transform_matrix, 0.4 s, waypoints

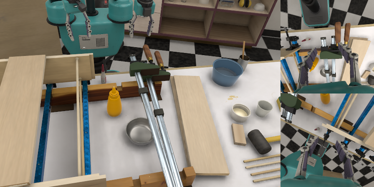R 453 -62 315, 9 7 -99, 23 -97 -5, 63. L 437 217 300, -10 -5 -99, -15 99 -3, 76. Camera 1443 -19 892, -70 18 -69, 19 98 6
right matrix: 0.968 0.234 0.090 0.453 0.228 -0.971 0.070 -0.062 0.104 -0.048 -0.993 0.315; gripper: 0.063
left matrix: -0.984 -0.145 -0.100 0.437 -0.141 0.989 -0.047 0.217 0.106 -0.032 -0.994 0.300; gripper: 0.076

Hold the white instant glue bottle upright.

right matrix: 0.697 0.684 0.214 0.426 0.629 -0.727 0.275 -0.031 0.344 -0.057 -0.937 0.254; gripper: 0.042
left matrix: -0.792 -0.520 -0.319 0.453 -0.461 0.853 -0.245 0.113 0.400 -0.047 -0.915 0.206; gripper: 0.060
